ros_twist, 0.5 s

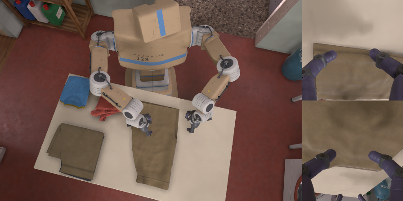R 484 -44 96, 0 31 -95, -100 0 0, 52, tips 0 -35 146, 0 34 147. L 484 171 97, 1 -14 -99, 100 0 1, 52, tips 0 35 146, 0 -34 147. Base. Camera 666 -59 1263, -27 2 -96, 7 100 0

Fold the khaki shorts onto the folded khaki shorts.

right_twist: {linear: {x: 0.000, y: 0.000, z: 0.000}, angular: {x: 0.00, y: 0.00, z: 0.00}}
right_gripper: {position: 0.052}
right_thumb: {thumb_x: 0.000, thumb_y: 0.000, thumb_z: 0.000}
right_index: {index_x: 0.000, index_y: 0.000, index_z: 0.000}
left_twist: {linear: {x: 0.000, y: 0.001, z: 0.000}, angular: {x: 0.00, y: 0.00, z: 0.00}}
left_gripper: {position: 0.052}
left_thumb: {thumb_x: 0.000, thumb_y: 0.000, thumb_z: 0.000}
left_index: {index_x: 0.000, index_y: 0.000, index_z: 0.000}
cmd_vel: {linear: {x: 0.082, y: 0.102}, angular: {z: -0.498}}
